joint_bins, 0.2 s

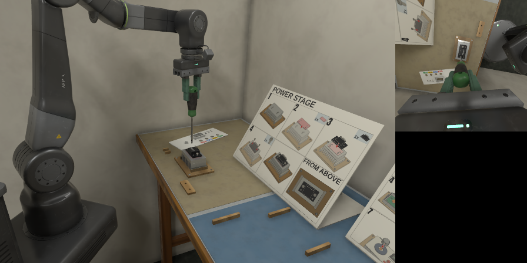R joints 30 20 76 0 84 93, 422 -281 249, 0 0 -100, -84 55 0, 31. Torso joints 364. Camera -439 -569 518, 88 27 -40, 30 -95 1

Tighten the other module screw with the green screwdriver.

131 126 128 128 130 46 50 128
